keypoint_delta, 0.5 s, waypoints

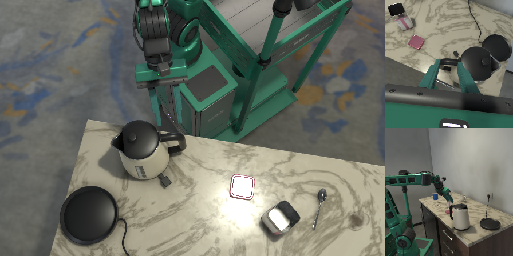R -60 944 360, 10 82 -56, -99 4 -12, 46. Camera 1190, 0 94 33, 100 0 0

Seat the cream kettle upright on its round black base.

R523561513505499500505504504
